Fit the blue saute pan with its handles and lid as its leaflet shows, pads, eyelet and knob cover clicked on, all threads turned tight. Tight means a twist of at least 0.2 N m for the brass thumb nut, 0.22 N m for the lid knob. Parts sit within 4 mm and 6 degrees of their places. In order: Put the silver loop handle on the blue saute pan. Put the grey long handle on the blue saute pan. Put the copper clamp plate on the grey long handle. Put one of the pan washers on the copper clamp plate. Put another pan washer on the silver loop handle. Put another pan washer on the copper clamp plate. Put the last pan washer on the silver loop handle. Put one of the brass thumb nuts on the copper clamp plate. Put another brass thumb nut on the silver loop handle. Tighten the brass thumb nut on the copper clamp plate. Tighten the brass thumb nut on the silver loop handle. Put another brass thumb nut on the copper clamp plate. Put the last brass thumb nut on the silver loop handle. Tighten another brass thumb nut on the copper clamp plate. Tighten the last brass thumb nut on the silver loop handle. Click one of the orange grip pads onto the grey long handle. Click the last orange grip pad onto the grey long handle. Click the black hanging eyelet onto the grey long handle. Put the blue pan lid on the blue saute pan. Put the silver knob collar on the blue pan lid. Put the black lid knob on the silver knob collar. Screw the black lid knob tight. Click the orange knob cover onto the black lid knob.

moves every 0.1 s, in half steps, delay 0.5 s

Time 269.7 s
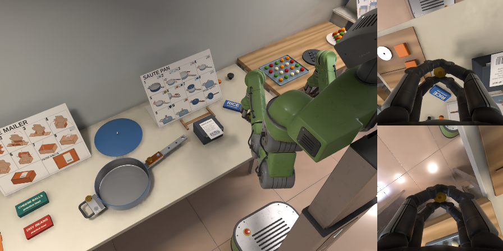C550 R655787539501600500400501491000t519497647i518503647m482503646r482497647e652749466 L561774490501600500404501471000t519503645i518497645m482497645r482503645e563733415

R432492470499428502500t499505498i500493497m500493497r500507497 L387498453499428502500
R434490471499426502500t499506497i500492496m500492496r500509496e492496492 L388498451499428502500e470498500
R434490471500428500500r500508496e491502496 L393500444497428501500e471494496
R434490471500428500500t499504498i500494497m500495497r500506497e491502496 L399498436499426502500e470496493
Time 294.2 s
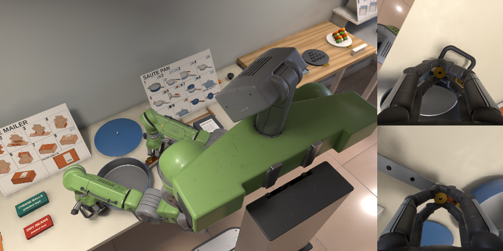C550 R451789451500600500458500409000t519497646i518503645m482505646r482498644e522730419 L388790384500600500411500546000t519504646i518493647m482495646r482506647e461733358

R504498502499622502500 L503496499499622502500
R504498502499622502500e501504503 L502498501499624502500e497476501
R504498500500616500500 L503498499500616500500
R504498500500574500500r500512494 L503496499500574500500
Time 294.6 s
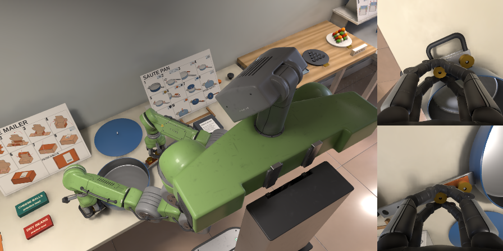C550 R451789451500600500403500475000t519496646i518503645m482505646r482498644e521731419 L388790384500600500480500598000t519504646i518493647m482495646r482506647e461729358

R504498502500528500500
Rt499510495i500488494m500487494r500510495 Lt500491496i500515493m500513494r500484493
Rt499511494i500486493m500486493r500511494 Lt500493496i500513494m500511495r500486494
R504498500t499512494r500512493
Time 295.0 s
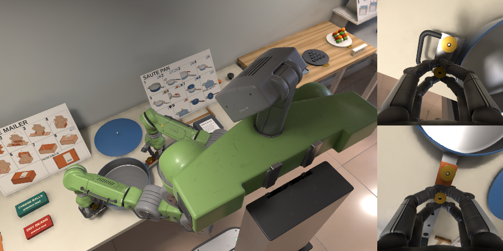C550 R451789451500600500420500560000t519495646i518503646m482504646r482497645e522731419 L388790384500600500564500577000t519504646i518493647m482495646r482506647e461726357

Rm500485492r500512494
hold
Ri500485492 L502496501
hold
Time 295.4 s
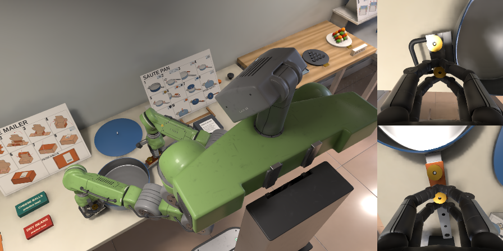C550 R451789451500600500444500583000t519495646i518503646m482504646r482497645e521731419 L388790384500600500585500552000t519504646i518493647m482495646r482506647e461724357

hold
R504498500502450501500t499509495i500488493m500488493r500510494 L502496501502452501500t499494497i500511495m500510495r500488494
R504498500502400501500t499501498i500497497m500497497r500502498 L502496501502402501500t499501499i500503498m500502498r500496497
R504498500500378500500t499491500i500508500m500508500r500492501 L503496499500378500500t500509501i500493500m500494500r500506499
